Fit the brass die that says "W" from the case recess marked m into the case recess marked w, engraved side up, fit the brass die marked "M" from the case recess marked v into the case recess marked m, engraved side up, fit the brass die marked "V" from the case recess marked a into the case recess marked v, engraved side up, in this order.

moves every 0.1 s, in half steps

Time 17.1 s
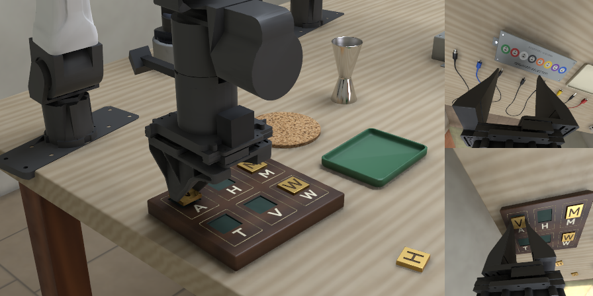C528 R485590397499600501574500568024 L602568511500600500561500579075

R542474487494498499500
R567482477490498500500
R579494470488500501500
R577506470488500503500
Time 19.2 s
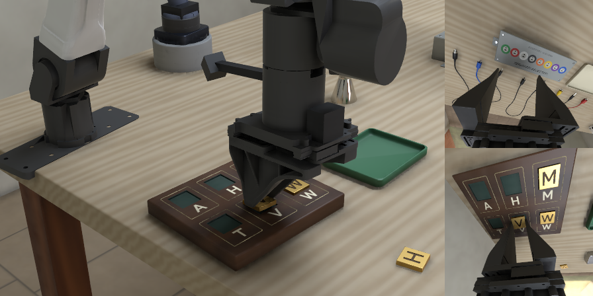C528 R504591393498600492573507568024 L602568511500600500561500579075

R502504510
R501506506504502499500
R499506504508502498500
R501506504514502497500
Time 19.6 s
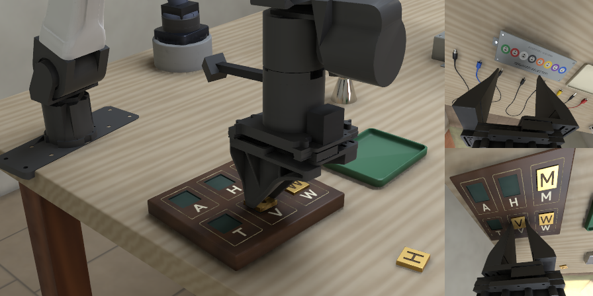C528 R504592393499600494574505568024 L602568511500600500561500579075

R500506502516500497500
hold
R500504502506500499500
R498504502
R500504502502500500500
hold
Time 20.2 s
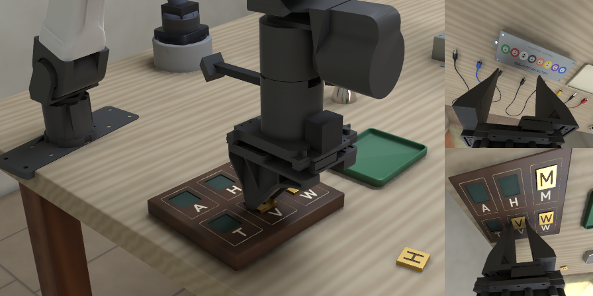C528 R504592393501600499574500568024 L602568511500600500561500579075

hold
R500502502502500500510
R500500502
R501498504
R500496502502500500506
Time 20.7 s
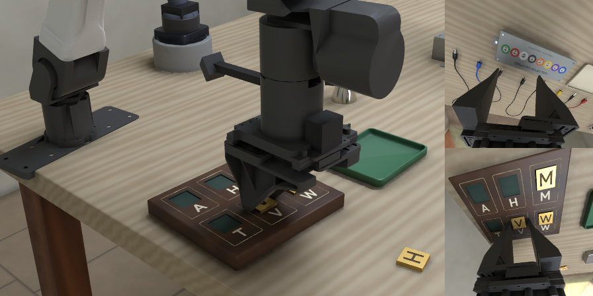C528 R504592394501600500574500568034 L602568511500600500561500579075

R500490502
R500480502500500500515
R497458505
R495438507500500500515
